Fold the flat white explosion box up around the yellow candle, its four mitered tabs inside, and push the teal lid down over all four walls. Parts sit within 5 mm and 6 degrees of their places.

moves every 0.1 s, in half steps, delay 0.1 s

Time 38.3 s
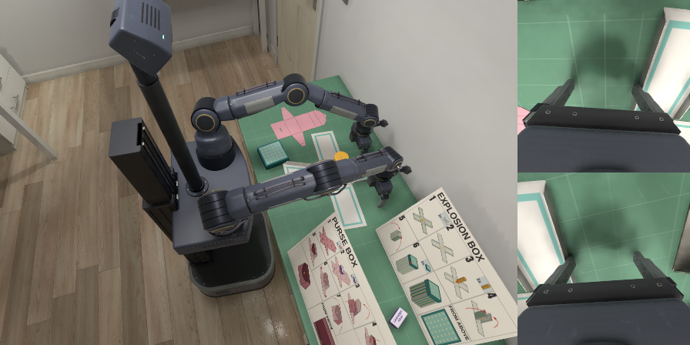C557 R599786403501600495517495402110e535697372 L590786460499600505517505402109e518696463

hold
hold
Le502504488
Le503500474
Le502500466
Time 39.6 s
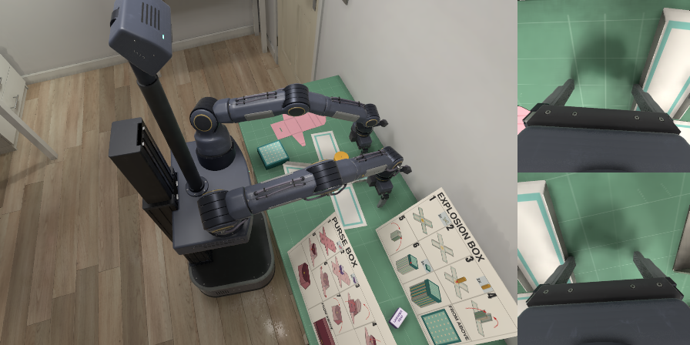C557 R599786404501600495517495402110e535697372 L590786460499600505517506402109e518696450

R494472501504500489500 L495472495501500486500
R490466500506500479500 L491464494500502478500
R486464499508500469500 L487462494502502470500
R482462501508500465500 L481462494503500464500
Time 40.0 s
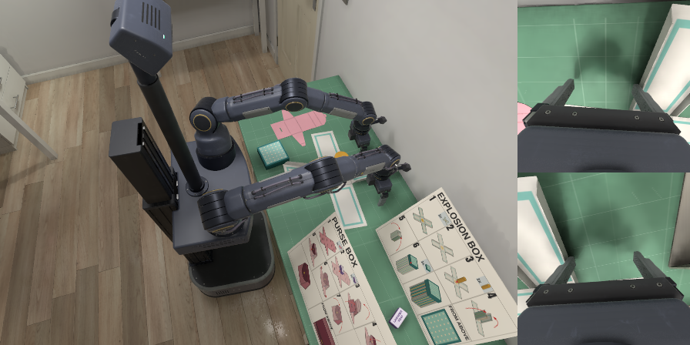C557 R598780403512599497516495401110e531683368 L589780460511599506517504402109e513681447

R476464500511500463500 L477462494503500462500
R472466497511498463500 L473464493503502462500
R470470497509498461500 L469468490503502460500
R468476498508498465500 L469474492505502462500
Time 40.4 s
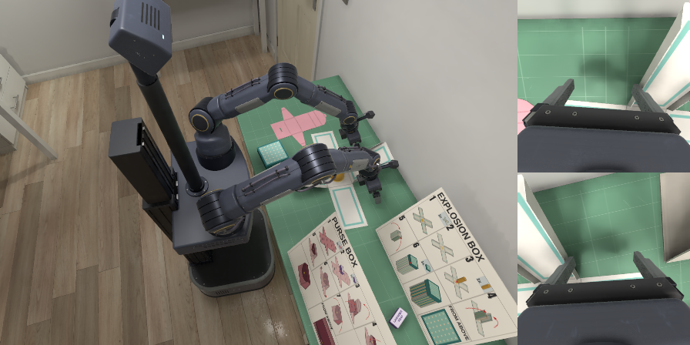C557 R595774403535594503515497401110e524669367 L585774459534594509518503402109e506668445

R467484500508498469500 L469480492504502468500
R468490498507498473500 L471484493503502470500
R466492498507498475500 L471488493501502472500
R468492498505498474500 L471490491503502472500
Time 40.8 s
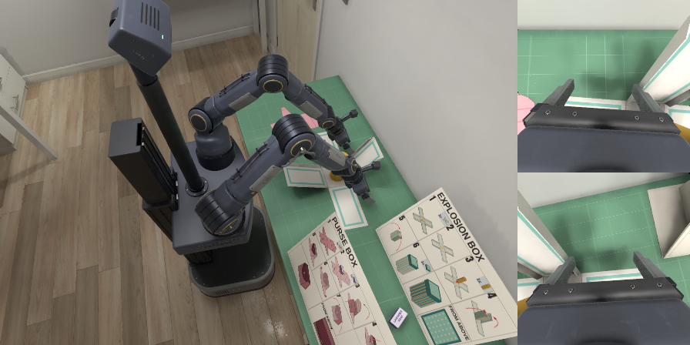C557 R588770401558581509515500401110e505660394 L578770458558580512518501402109e498659443

R474492499504498476500 L475492493502502476500
R482492499502498480500 L479494492502502480500
R491492494501498486500 L486496499
R498494487 L491498506501502496500
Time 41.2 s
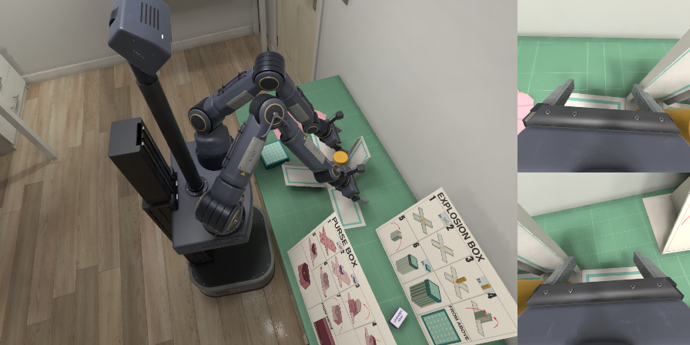C557 R583769401569571511516501401110e494668412 L574769458570571512517500402109e497658442

R504494478497498504500 L494496519503504505500
R505496472492494513500 L495494526504506513500
R504494476489492516500 L498490522505508517500
R503492484487492518500 L499490514507508520500
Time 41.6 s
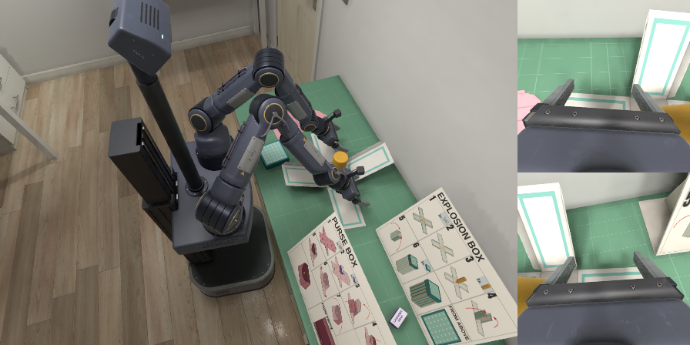C557 R584768397566574511519497402110e498663404 L573768462567574511514503401110e496656447

R501492492487492516500 L499490508507508520500
R503490492487492516500 L501488506507508520500
R503490492487492516500 L501488508506508521500
R508480491487492516500 L501488504506508523500
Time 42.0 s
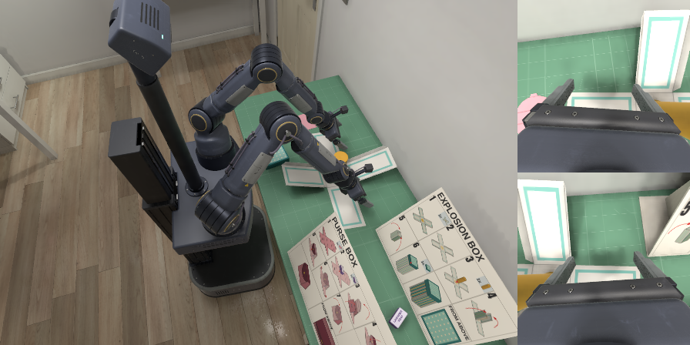C557 R584767395556582507525491404110e508654377 L573766464556582512507509401110e494654448

R505480493487490518500 L499488506506508523500
R501484496486490522500 L499486506508510524500
R501486496481488527500e527524454 L500484510509512530500
R503480494475484534500 L502480511511516539500
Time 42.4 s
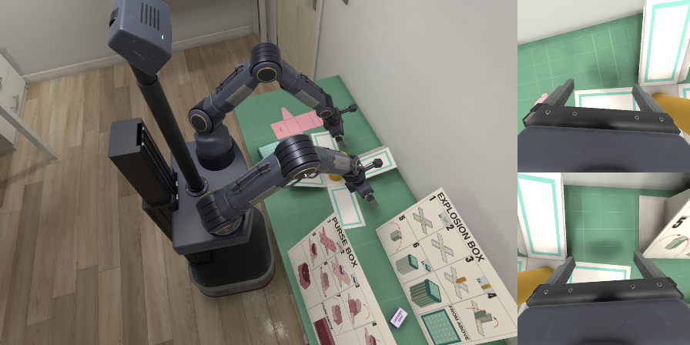C557 R586764393546589502532485407110e514656360 L573764465544589512499514401110e494654448

R500480490475478536500 L499478514513520541500
R499482486475476534500 L497478516513524541500
R496490479481470527500 L488488520508530532500
R490500476488462522500 L482500523504538523500
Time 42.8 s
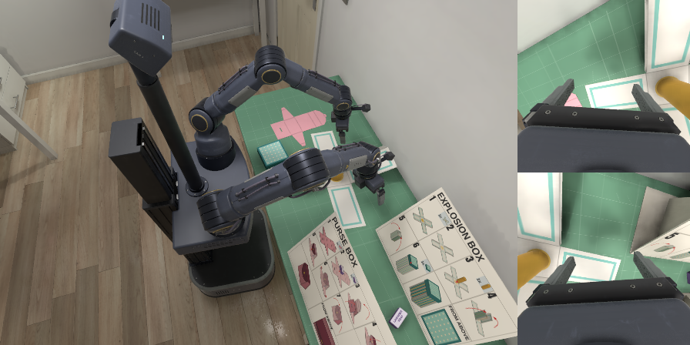C557 R587760391524597491550480416110e519662356 L574760468519597516480520404110e498658450

R483508468493456515500 L473508526501544516500
R482514464498452512500 L471512525498546512500
R480516464500450510500 L469516527496548509500
R480516464502450511500 L469518527495550507500
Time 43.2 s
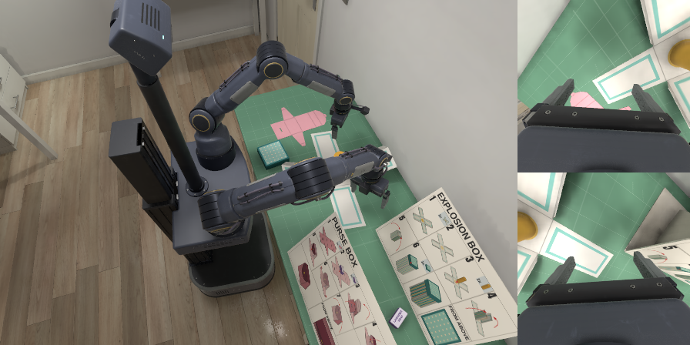C557 R584762384513599491579484440110e521664347 L568761474510599513445516418110e498658461

R480516464502450509500 L469516527495550507500e493500548
R480516464502450509500 L468514529494550509500e496504544
R480514464500450510500 L469516527494550509500
R480514464500450510500 L468516529496550509500
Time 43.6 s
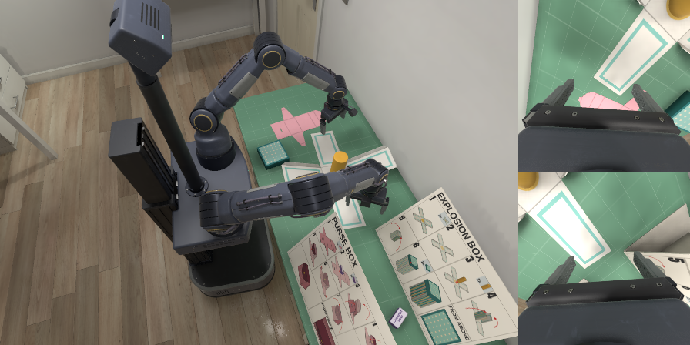C557 R580765377509599497595490469110e520665340 L563765479507600506421510440110e497658468

R480516464502450511500 L468516529496548509500
R480514464502454511500 L471514525495546507500
R483512472501464508500 L476510520495538505500
R489506482501476504500 L483506515497524504500
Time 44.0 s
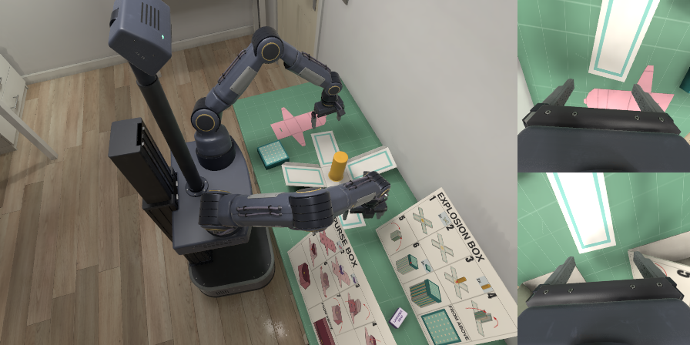C557 R576768369502600500600498504110e520668332 L557768485502600501404502472110e495659478

R494504491500486502500 L490504508499514504500
R497500495 L495500503
hold
R498498500500500500500
